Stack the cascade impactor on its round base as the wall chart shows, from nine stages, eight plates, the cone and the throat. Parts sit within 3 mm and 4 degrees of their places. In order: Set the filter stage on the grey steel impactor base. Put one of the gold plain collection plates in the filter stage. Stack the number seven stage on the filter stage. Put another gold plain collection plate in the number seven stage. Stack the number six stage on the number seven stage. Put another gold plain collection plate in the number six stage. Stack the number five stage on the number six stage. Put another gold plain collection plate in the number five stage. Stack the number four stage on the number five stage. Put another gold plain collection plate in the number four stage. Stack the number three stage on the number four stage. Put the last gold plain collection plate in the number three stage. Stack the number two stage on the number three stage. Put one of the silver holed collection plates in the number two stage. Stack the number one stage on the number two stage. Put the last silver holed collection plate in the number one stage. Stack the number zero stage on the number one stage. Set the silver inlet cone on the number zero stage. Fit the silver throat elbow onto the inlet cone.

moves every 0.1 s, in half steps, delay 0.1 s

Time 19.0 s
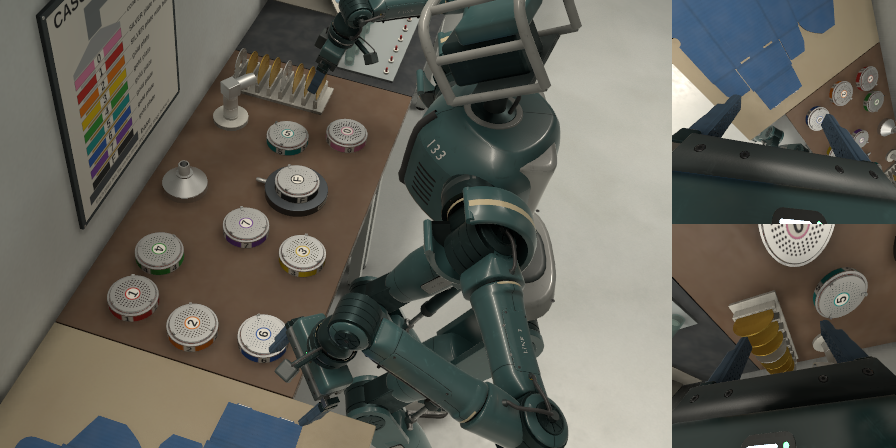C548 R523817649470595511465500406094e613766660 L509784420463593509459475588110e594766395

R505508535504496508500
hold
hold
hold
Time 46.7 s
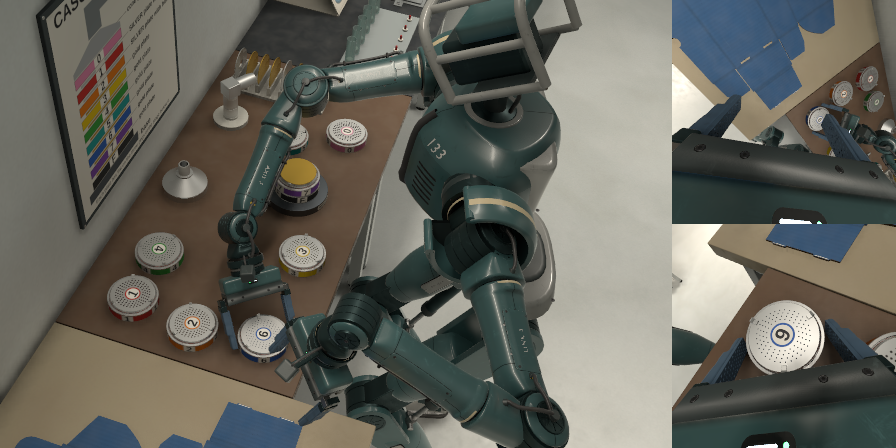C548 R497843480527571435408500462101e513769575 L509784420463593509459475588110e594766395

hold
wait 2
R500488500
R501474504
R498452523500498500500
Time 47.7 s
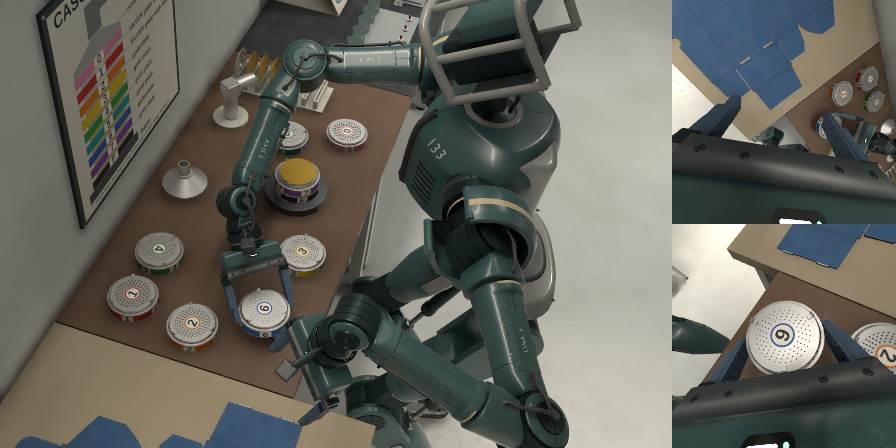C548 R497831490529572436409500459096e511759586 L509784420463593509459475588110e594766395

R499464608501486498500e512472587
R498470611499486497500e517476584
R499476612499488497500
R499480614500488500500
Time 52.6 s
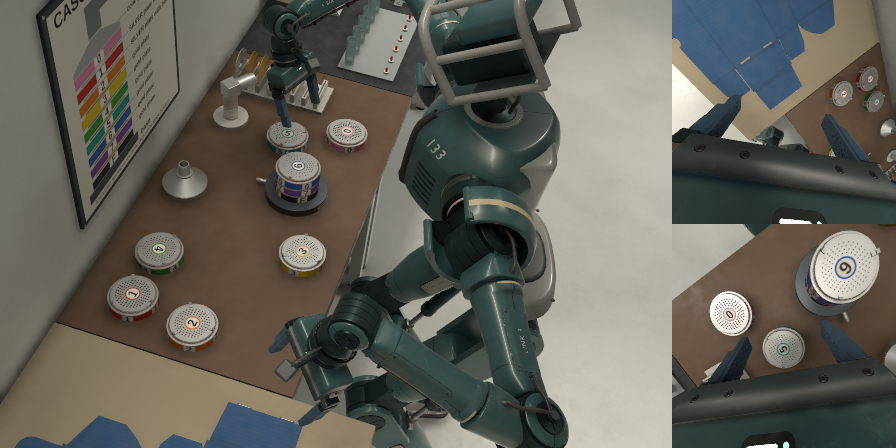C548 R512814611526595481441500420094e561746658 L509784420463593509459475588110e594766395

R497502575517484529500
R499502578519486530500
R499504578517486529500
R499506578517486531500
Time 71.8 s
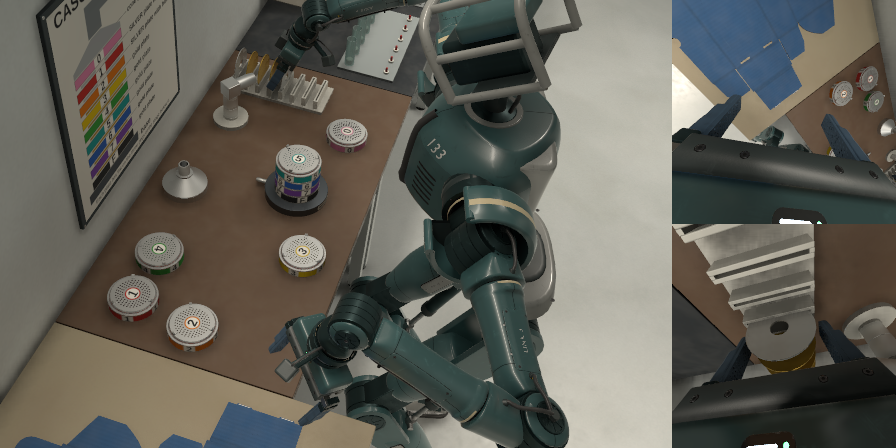C548 R498835669463592512468500405090e589759664 L509784420463593509459475588110e594766395

R500500500500500500483
hold
R500500500
hold
hold
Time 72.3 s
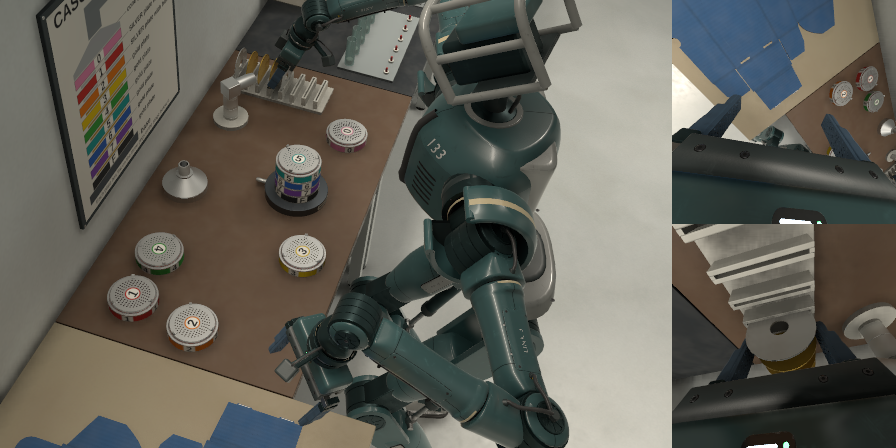C548 R498835669463592512468500405078e589759664 L509784420463593509459475588110e594766395

R500502500500500500493
hold
R500502500500500500504
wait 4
R500488500
R500472500
R500452500
R501438498501502498500
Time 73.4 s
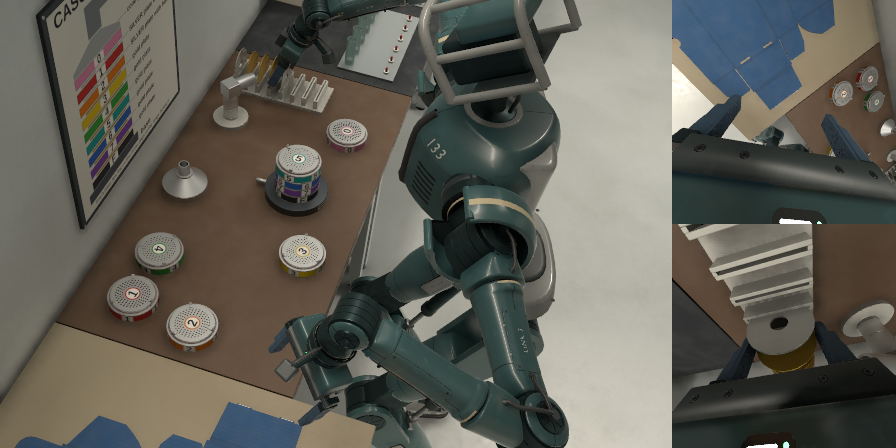C548 R498832669463592512468500405078e590760664 L509784420463593509459475588110e594766395

R503424492497506490500
R503420484494510481500
R504428476490512473500
R504442470488514468500
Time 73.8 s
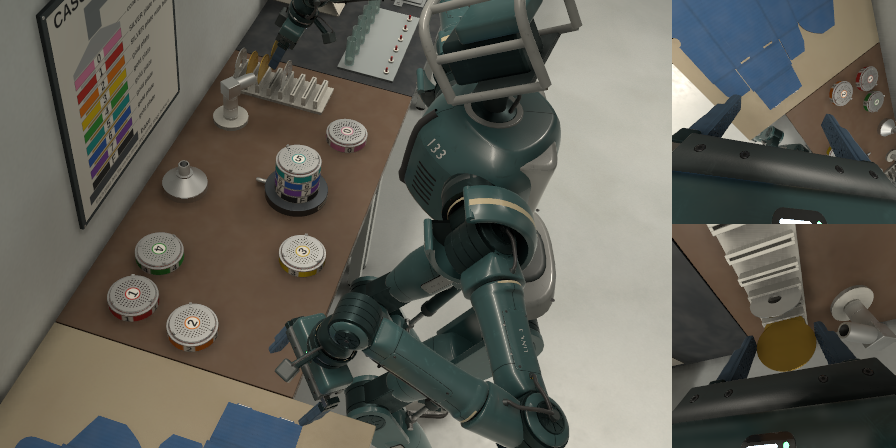C548 R499817667470595511465500406078e590759664 L509784420463593509459475588110e594766395

R507452462486516468500
R509460455486516468500
R509468448485516469500e446472490
R511476444483516469500e449472489
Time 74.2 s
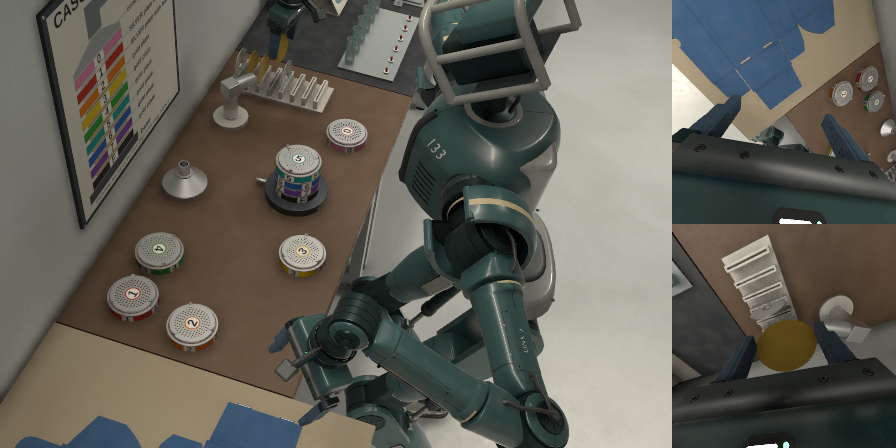C548 R500807660491599504456500410078e578754663 L509784420463593509459475588110e594766395

R511482443483514471500e453476488
R510490440483514471500
R511494438482516473500
R511498438480516472500
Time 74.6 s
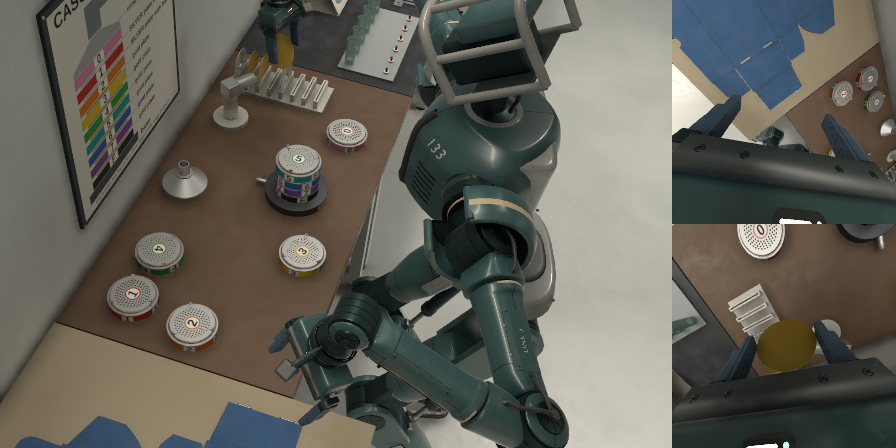C548 R502801647515598490445500417078e568749661 L509784420463593509459475588110e594766395

R511500438478516471500
R510504440478516473500
R510506440477516475500
R510508440477514475500
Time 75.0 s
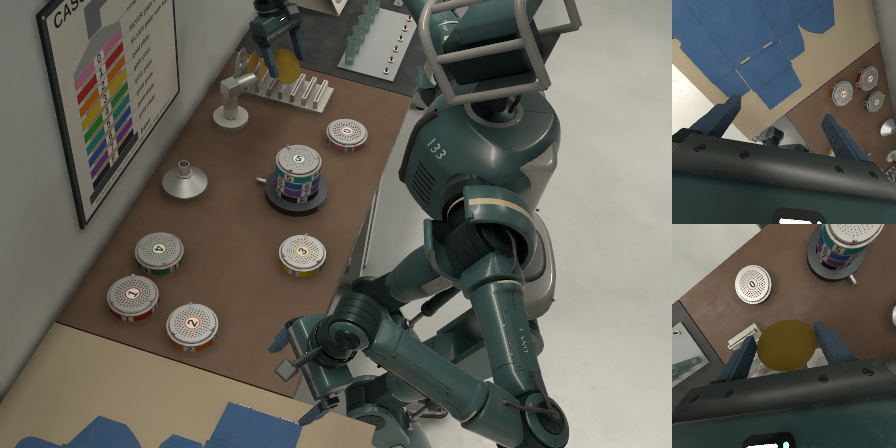C548 R504801633533590472435500424078e560749658 L509784420463593509459475588110e594766395

R510510440477514475500
R509510442477516475500e480506491
R509510442474516476500
R509510442474516478500
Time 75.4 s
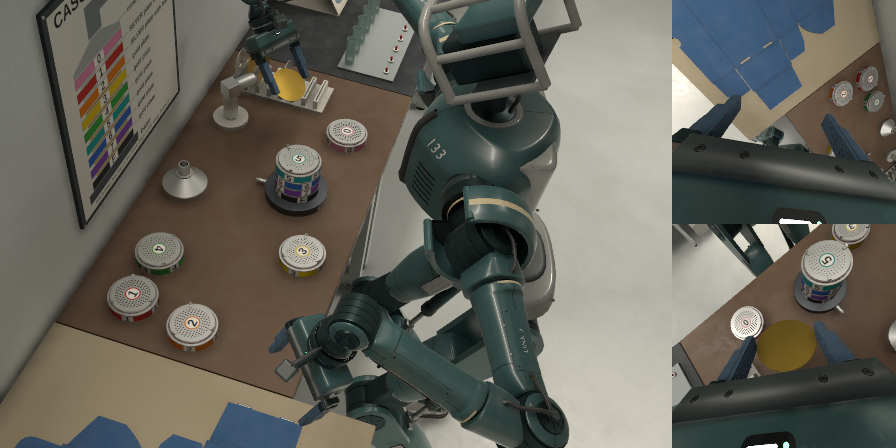C548 R506803622543579456428500431078e555750656 L509784420463593509459475588110e594766395

R509514442474516478500
R509514442474516478500
R507512443473516480500
R509512444472516482500
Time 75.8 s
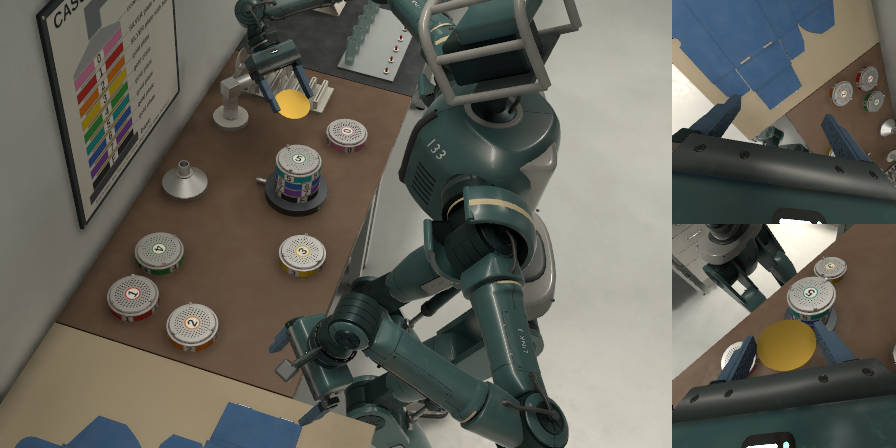C548 R508806607549558435420501441078e553755655 L509784420463593509459475588110e594766395

R509512444477512486500
R509512450482508490500
R504506470491506495500e494502498
R501502490
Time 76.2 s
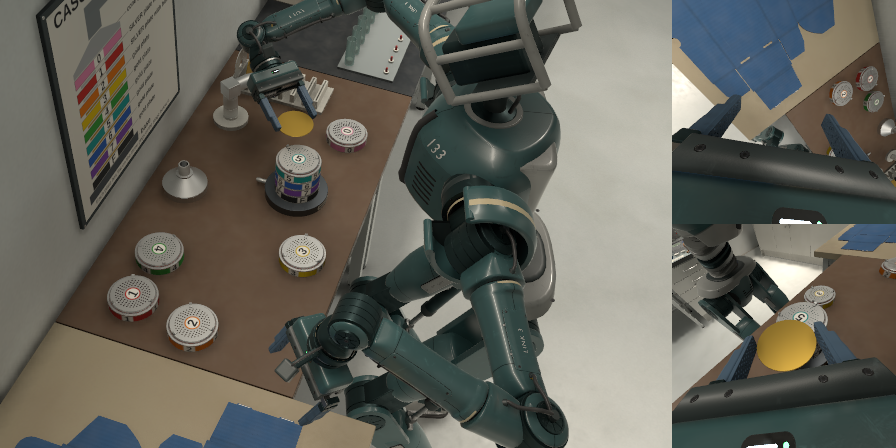C548 R510809596548540422415500448078e552760654 L509784420463593509459475588110e594766395

R500500500500500500500
hold
R501500496
R505502468
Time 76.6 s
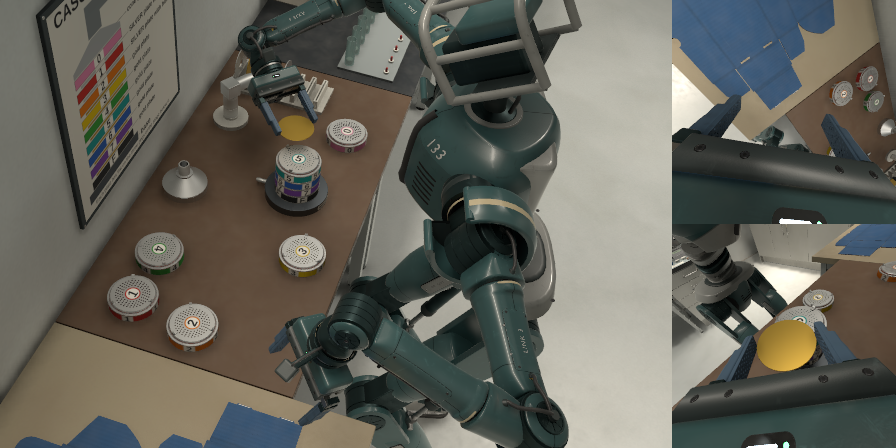C548 R510809594547539421414500449078e551759654 L509784420463593509459475588110e594766395

R510504440
R510508434498500499500
R509512444
R507516462
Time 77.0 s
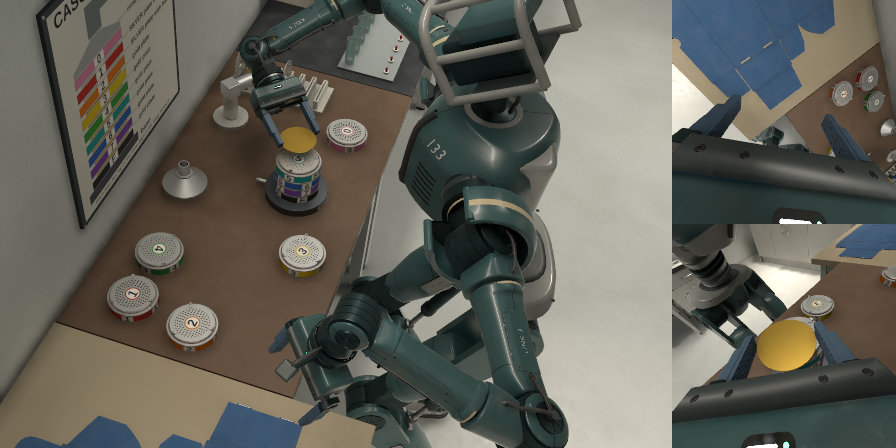C548 R512810584548538421414500449078e549760653 L509784420463593509459475588110e594766395

R503518478
R501518490
R501516498
R499512502
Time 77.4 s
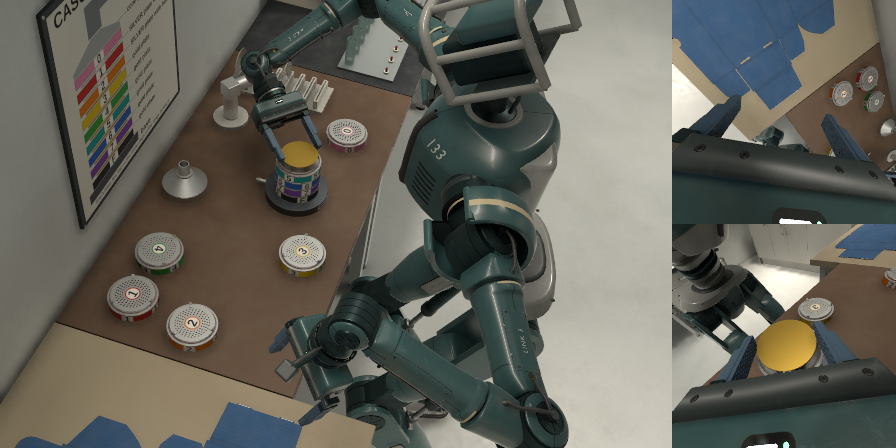C548 R512814578547538421414500449078e547762652 L509784420463593509459475588110e594766395

R499510502
R500506500
hold
hold
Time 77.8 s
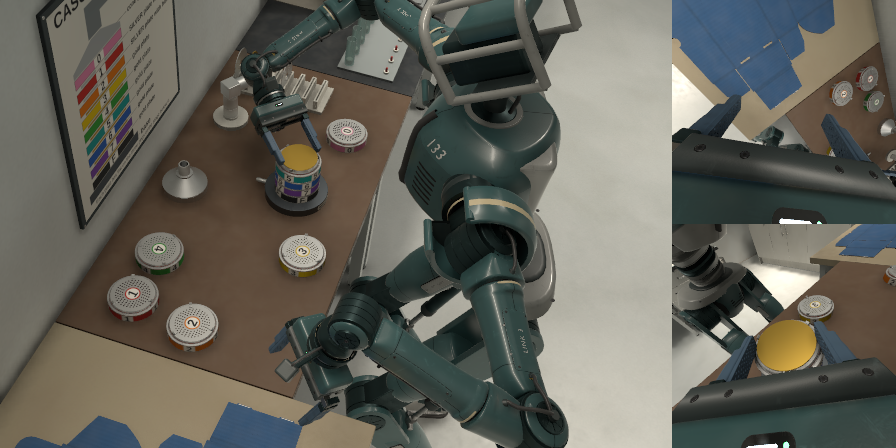C548 R512815578547538421414500449078e547762652 L509784420463593509459475588110e594766395

R500500500
hold
hold
hold
R500500500500500500516
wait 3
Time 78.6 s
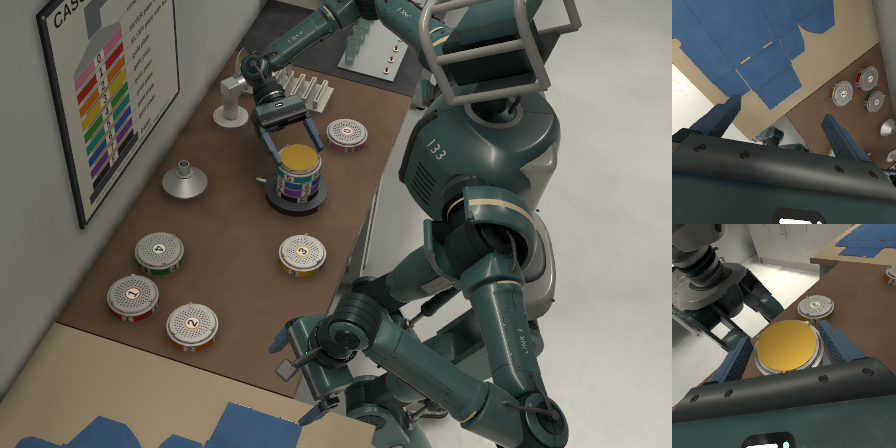C548 R512815578547538421414500449094e547762652 L509784420463593509459475588110e594766395

hold
hold
R500486500
R495472496500502500516
R471470479503510503500
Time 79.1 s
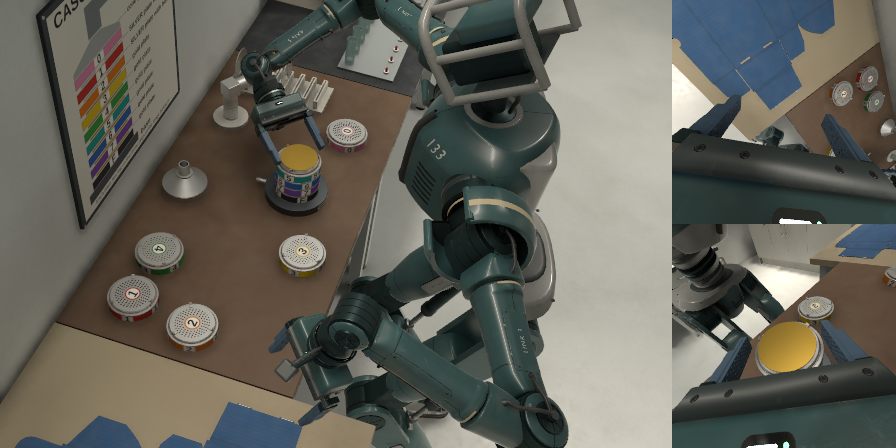C548 R512813578547538420414500449094e547762652 L509784420463593509459475588110e594766395

R444478460505518504500
R429490448509526505500
R427500447511534504500
R427506449511536504500e476486483
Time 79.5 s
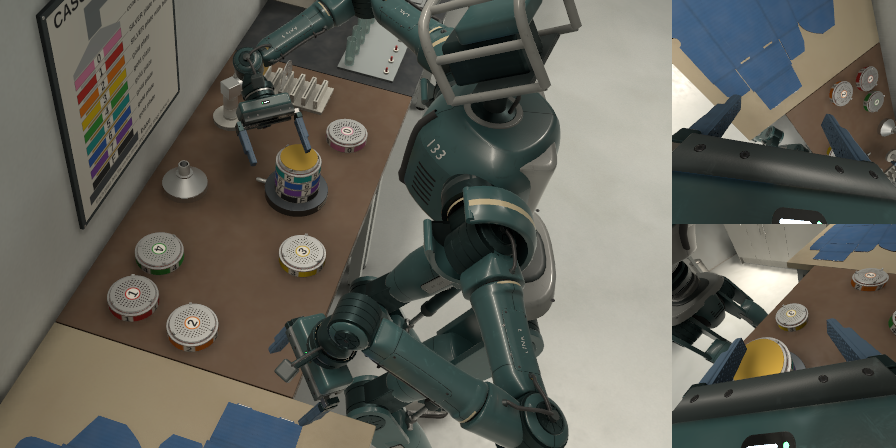C548 R502810571537542417409500460110e544760650 L509784420463593509459475588110e594766395

R427510449511538504500
R427514449514538503500
R428514450514538503500
R428516450514536503500
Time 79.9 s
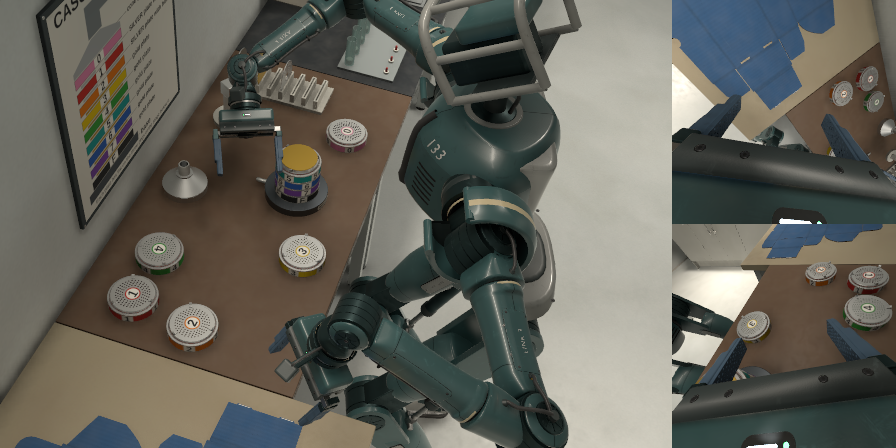C548 R485812559510552415401500489110e538758646 L509784420463593509459475588110e594766395

R430520451513536500500
R430524452513538500500
R429526454513538498500
R430528452513538498500e449468432
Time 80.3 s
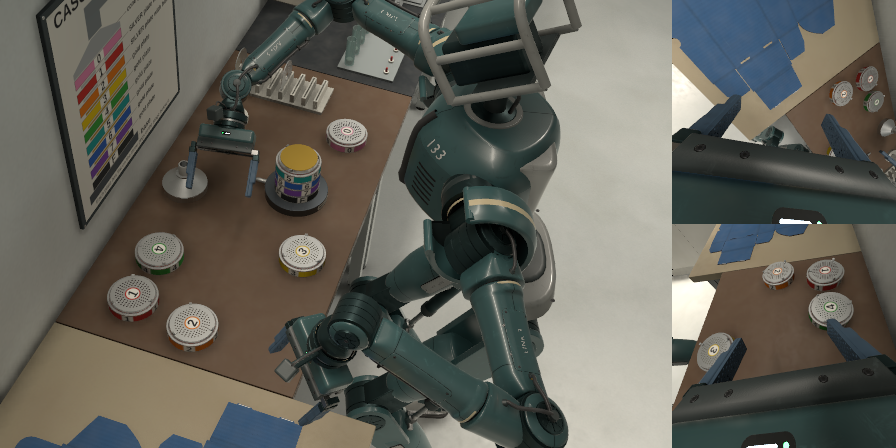C548 R469817548487560421401500516110e530755638 L509784420463593509459475588110e594766395

R430530452513536498500
R433534454512536496500
R435538456512536496500
R441536463510530495500
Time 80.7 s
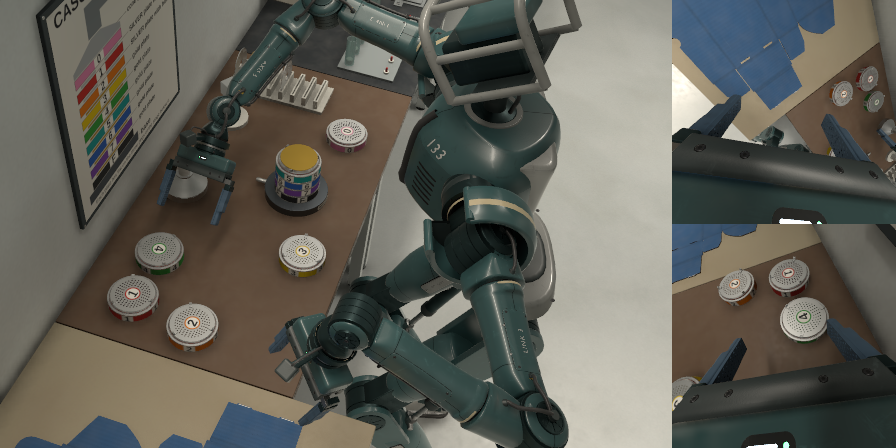C548 R454823538469567433409500542110e520749622 L509784420463593509459475588110e594766395

R452532468508522496500
R472522482
hold
hold
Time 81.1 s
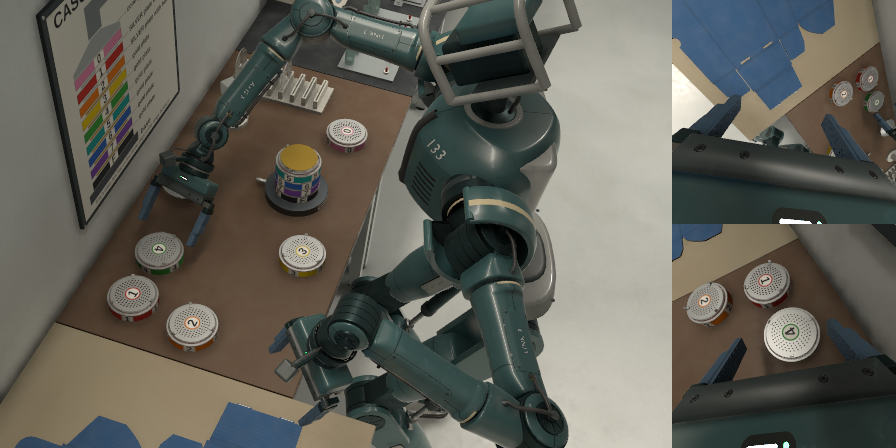C548 R446829533462571440415500553110e514749606 L509784420463593509459475588110e594766395

hold
R487520489
R476540479
R481554481
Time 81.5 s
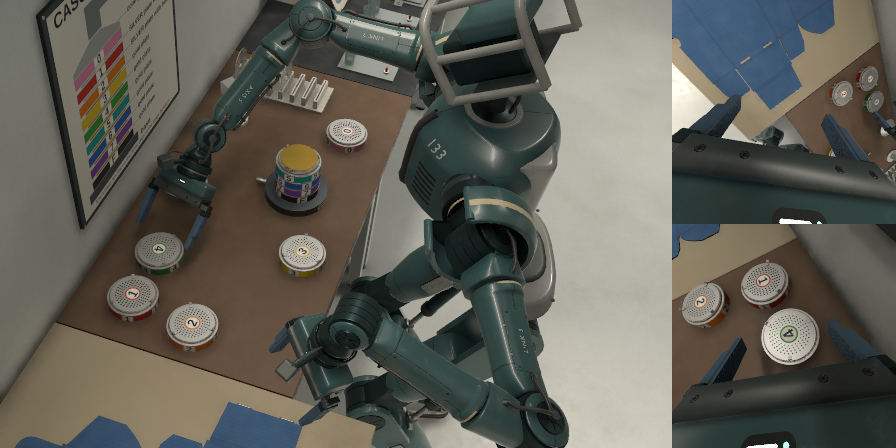C548 R444832531462571440415500553110e513750605 L509784420463593509459475588110e594766395

R490556492
R496544499
R499528502
R500510500
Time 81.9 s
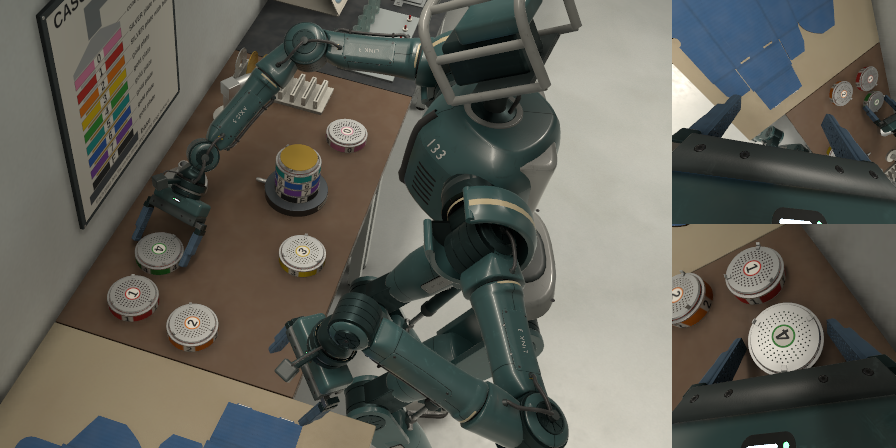C548 R442842530463571440415500553110e512762601 L509784420463593509459475588110e594766395

hold
R500500500
R500500500500502500478
hold
R500500500
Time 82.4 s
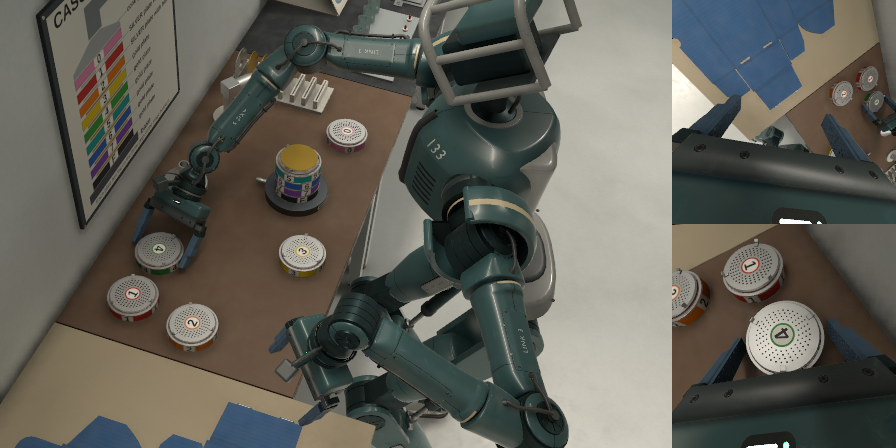C548 R442843530462571440415500553110e512763601 L509784420463593509459475588110e594766395

hold
hold
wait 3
R500490500
R502474501500498500500
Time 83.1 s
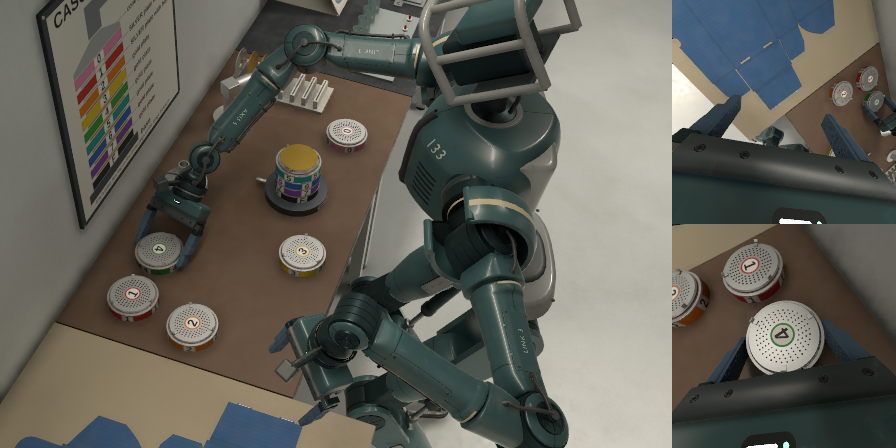C548 R442843530462571440416500554097e512763601 L509784420463593509459475588110e594766395

R509448510500492500500
R521428520500484500500
R532422530500474500500
R543428540500464500500e521464562
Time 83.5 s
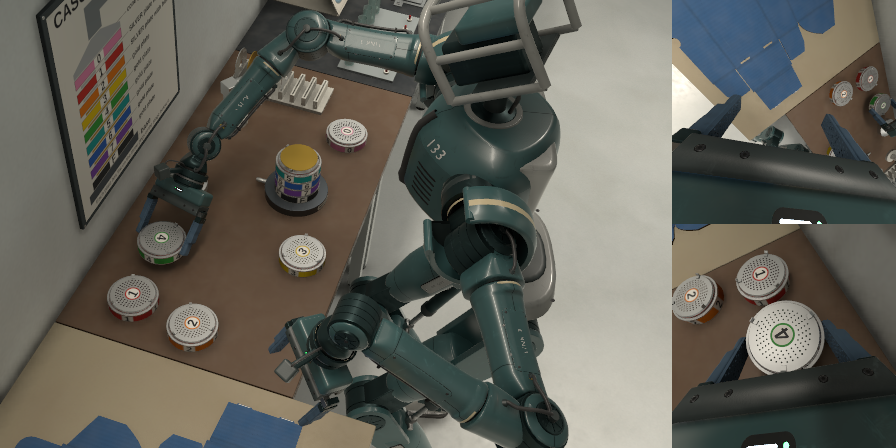C548 R444833532466571439413500549097e513755605 L509784420463593509459475588110e594766395

R551438547500460500500e526476566
R556446551500462500500e528482565
R560454554500462500500e530488561
R561456557500460500500e532486555
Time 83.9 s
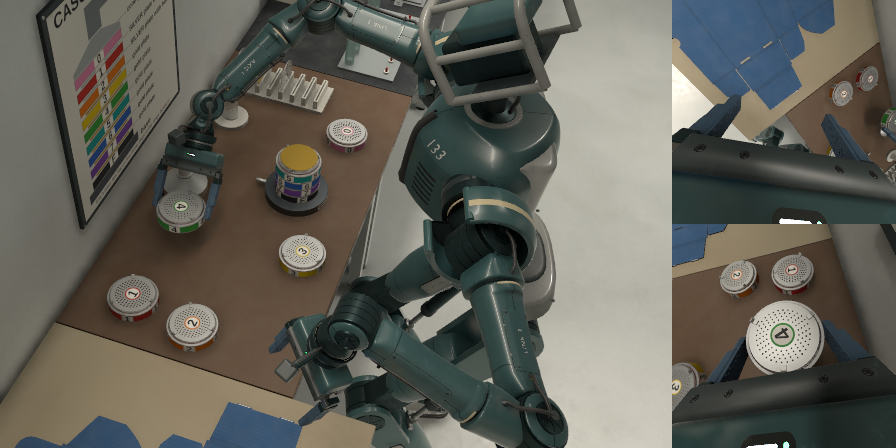C548 R455820541483571432403500524097e519749619 L509784420463593509459475588110e594766395

R564464560501460498500
R566468561499462497500
R567474563498462499500
R567476563500460500500
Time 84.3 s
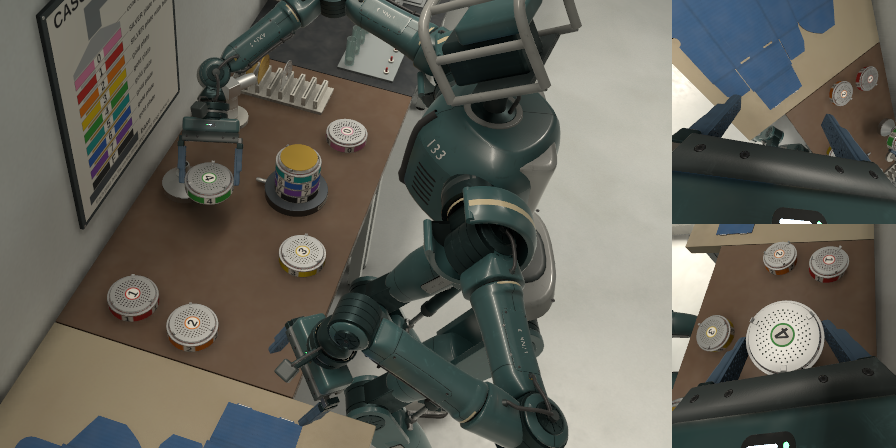C548 R468812554503571430400500496097e526747630 L509784420463593509459475588110e594766395

R569480564501460498500
R569486564501460498500e529492531
R569492564500460500500e528494529
R567496563500462500500e528500529
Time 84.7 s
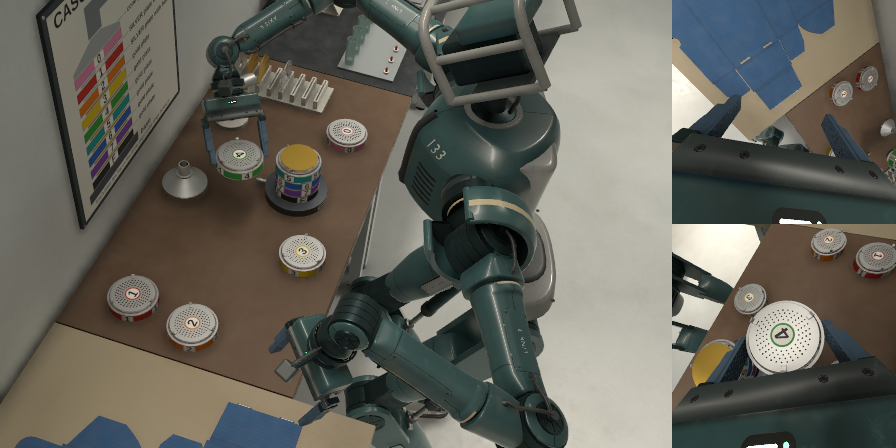C548 R483808567523572434405500468097e532746639 L509784420463593509459475588110e594766395

R562502559499470497500e530504529
R551506549499478497500e526502524
R531506528501488498500
R511502510
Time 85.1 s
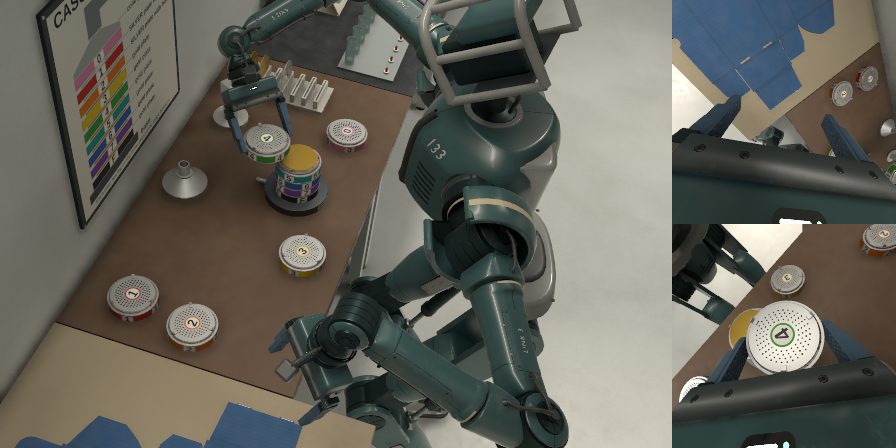C548 R496808580537571440415500448097e539746645 L509784420463593509459475588110e594766395

hold
hold
R529500495
R558502490
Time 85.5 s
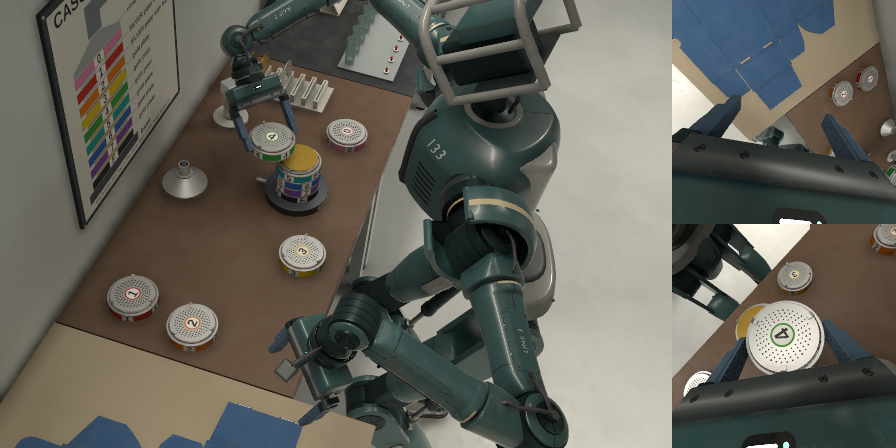C548 R497808581539571441416501446097e539746645 L509784420463593509459475588110e594766395

R564504492498500499500
R553508495
R535512495
R520516498
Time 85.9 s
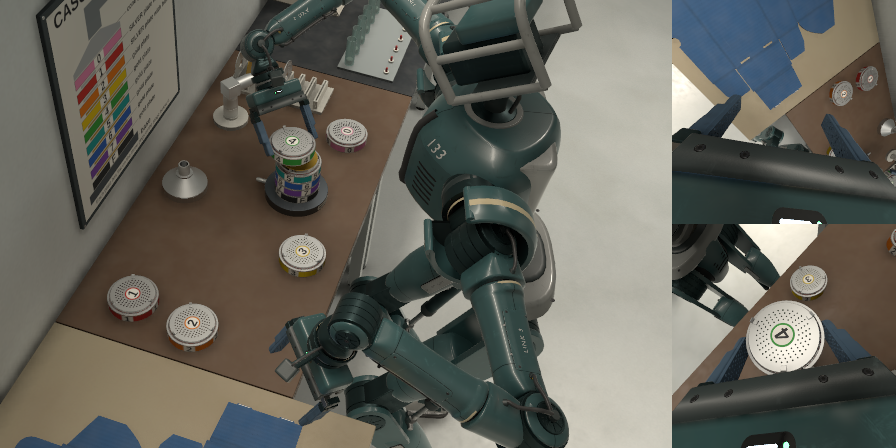C548 R509810579539571441416501446097e547747651 L509784420463593509459475588110e594766395

R509522499
R502524501
R500520500
R500514500e495498496
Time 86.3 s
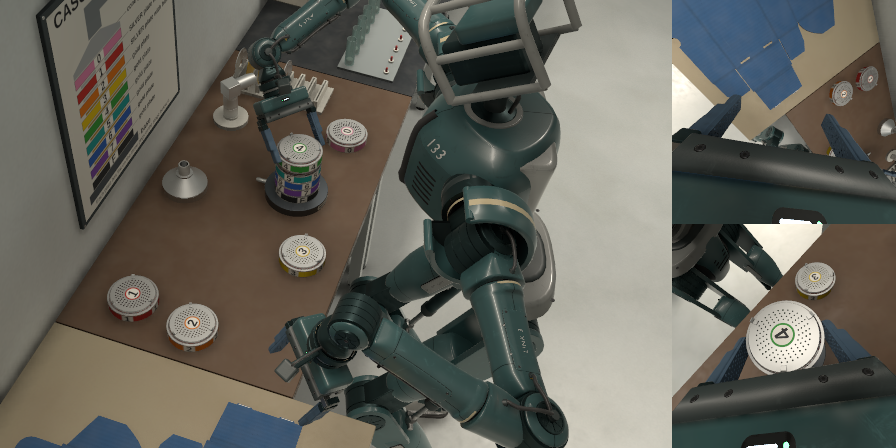C548 R512814579539571441416501446097e548749652 L509784420463593509459475588110e594766395

hold
hold
R500500500
hold
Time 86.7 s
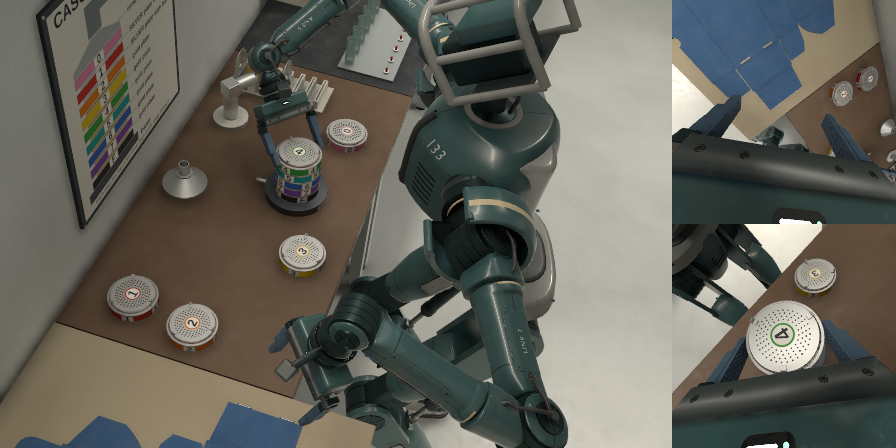C548 R512816579539571441416501446097e547749651 L509784420463593509459475588110e594766395

R500500500500500500513
hold
hold
hold
hold
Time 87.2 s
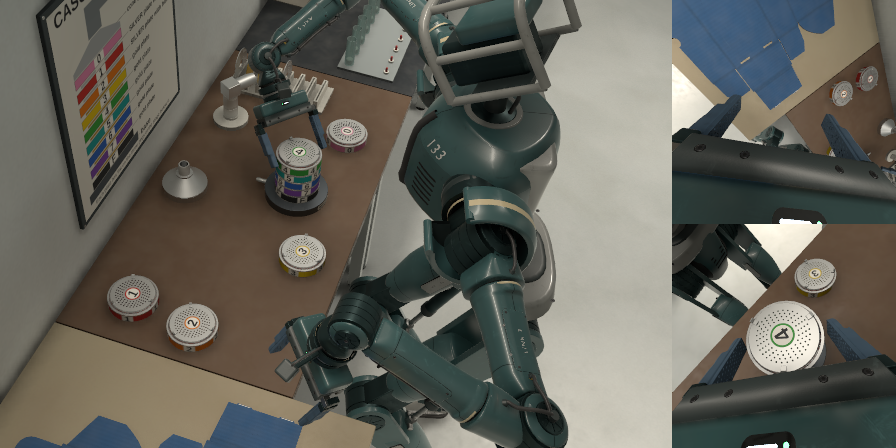C548 R512816579539571441416501446110e547749651 L509784420463593509459475588110e594766395

hold
R500472500
R498444506502500501484
R492438535507496505500
R483450566513490511500
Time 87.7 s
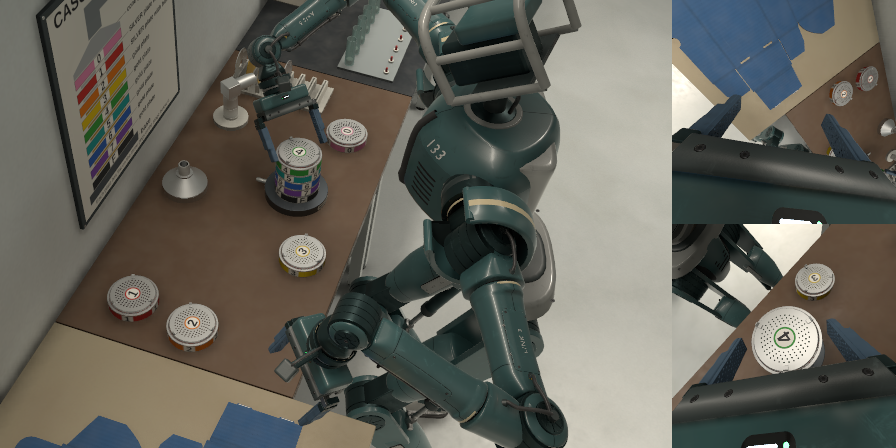C548 R512811579539571441416501446106e548747652 L509784420463593509459475588110e594766395

R481462578518484515500e521474507
R481472578524482517500
R481478578525482519500
R481482578524482521500
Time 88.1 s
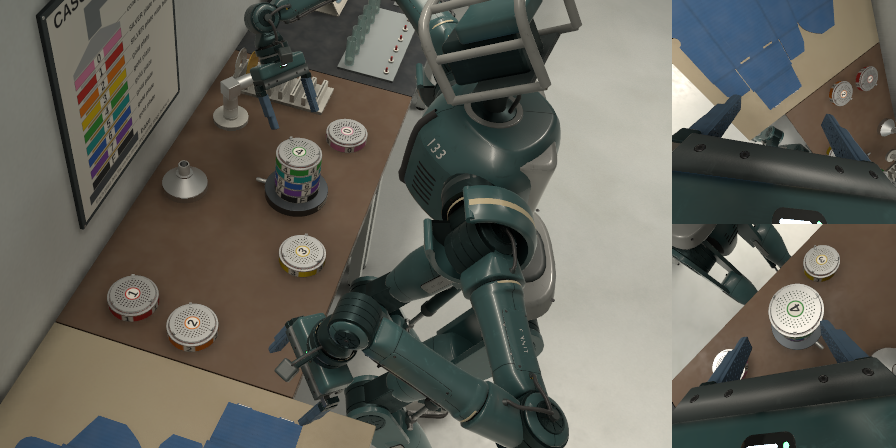C548 R508801595536582455421500438094e553742654 L509784420463593509459475588110e594766395

R483486581524482521500
R483490581522482522500e523490508
R481494580522482522500
R481496580521482524500
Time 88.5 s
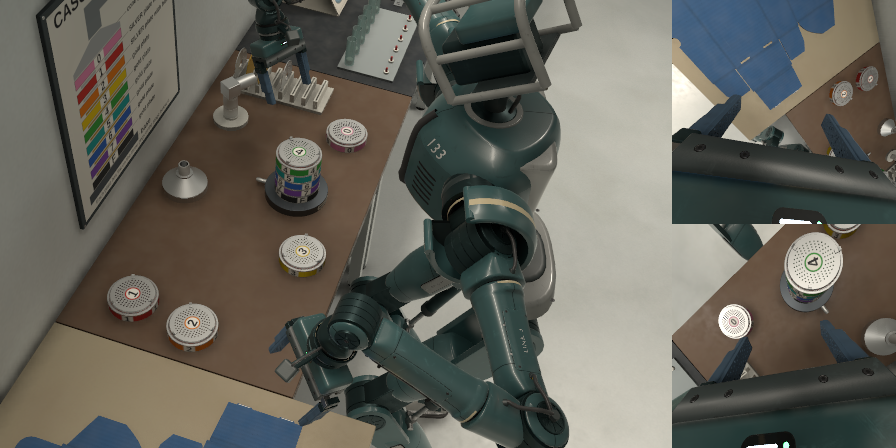C548 R505798612527593474430500428094e558740656 L509784420463593509459475588110e594766395

R480500582521480524500
R480504582519480525500
R481510580519482525500
R481516580518482527500
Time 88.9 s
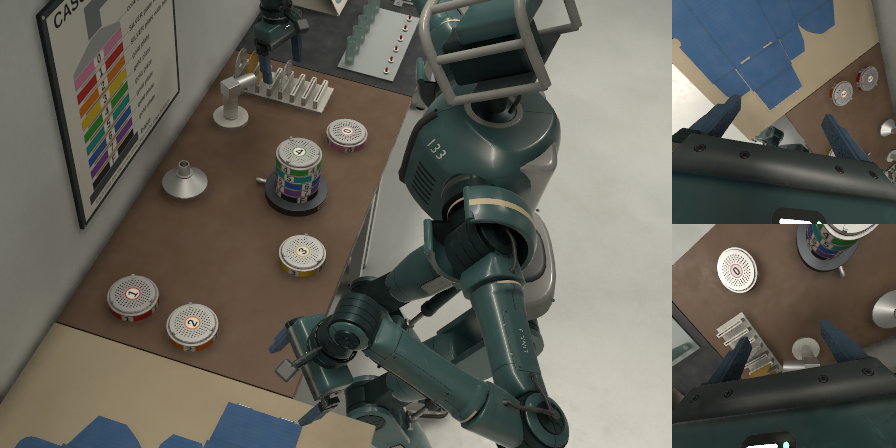C548 R501798630512599491441500419094e565742659 L509784420463593509459475588110e594766395

R479520579518482527500
R480526578516484529500
R480534576516484529500
R483540574514482528500
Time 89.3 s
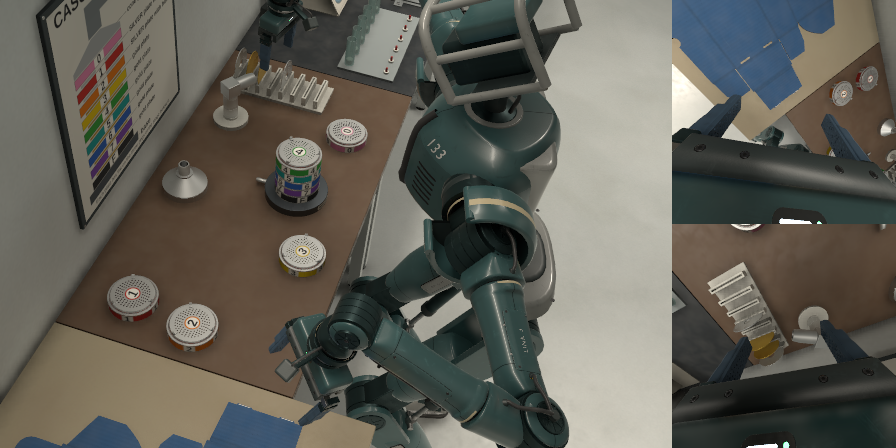C548 R496803647492600504452500412094e574748662 L509784420463593509459475588110e594766395

R483546568513482530500
R485550562511484529500
R486550554509486522500
R489546543506490515500
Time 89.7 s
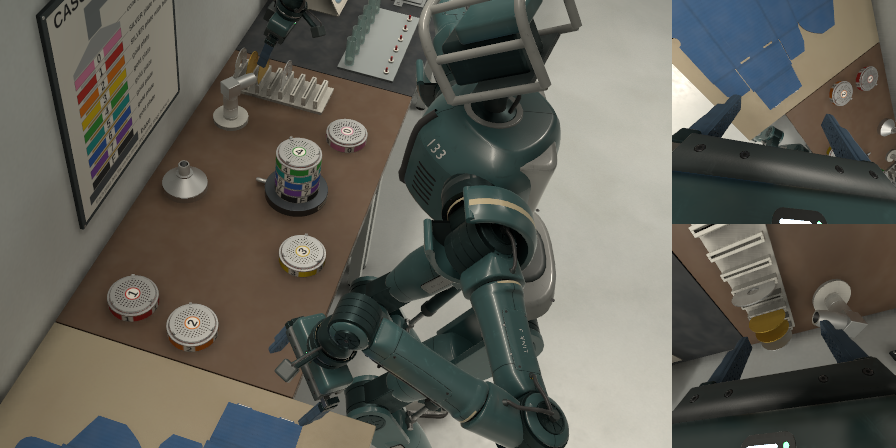C548 R493813662470595511464500407094e584756664 L509784420463593509459475588110e594766395

R494528523504496508500
hold
hold
R500500500
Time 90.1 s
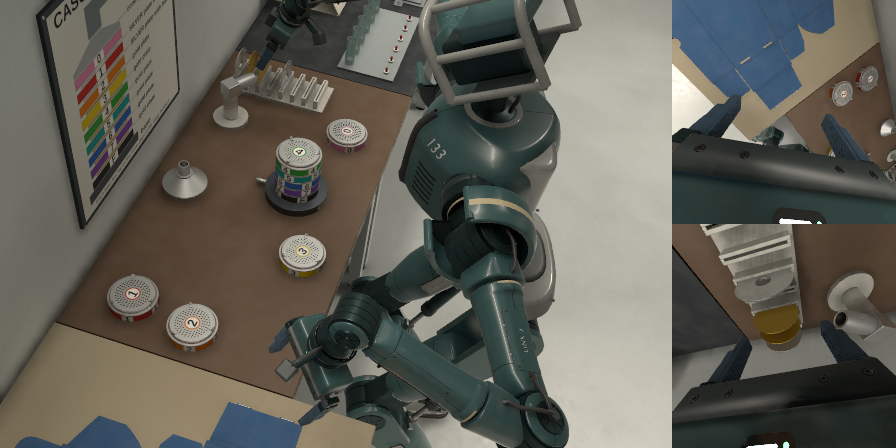C548 R492819668463592513468500405094e586758664 L509784420463593509459475588110e594766395

R499504502
R498520512
R495540521
R496560518
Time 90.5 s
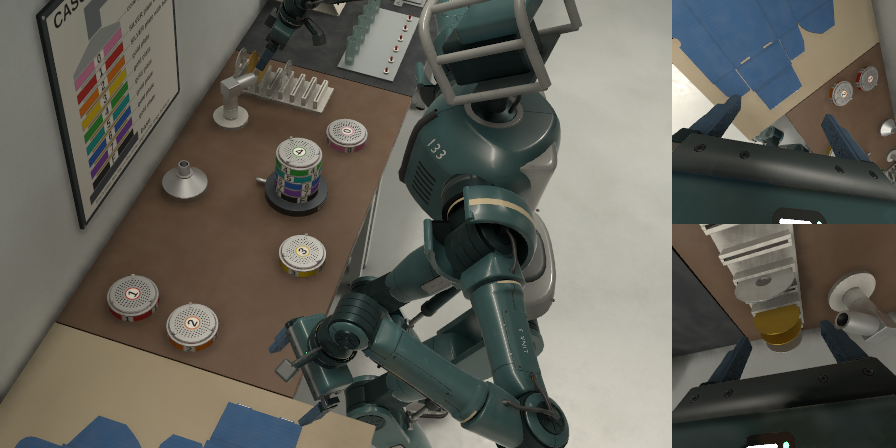C548 R491820669463592513468500405094e586758664 L509784420463593509459475588110e594766395

R499570508498500499496
R499554502
R500532500
hold
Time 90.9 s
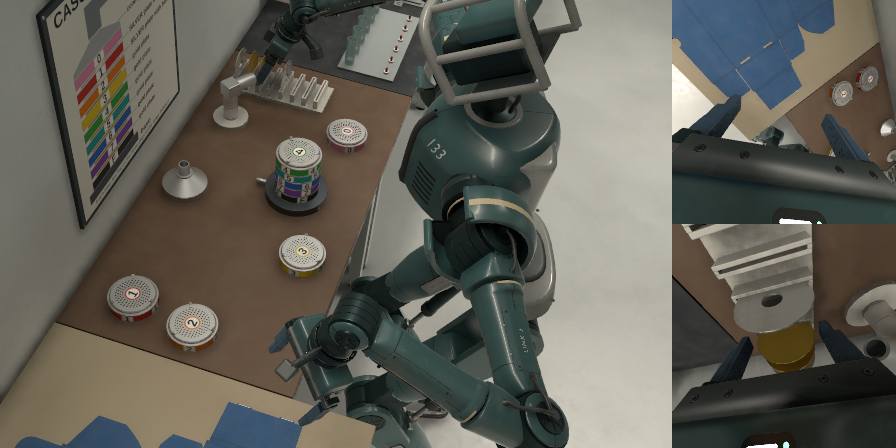C548 R491832671464592512468500405090e581757664 L509784420463593509459475588110e594766395

hold
R500500500
R500500500500500500482
R500502500
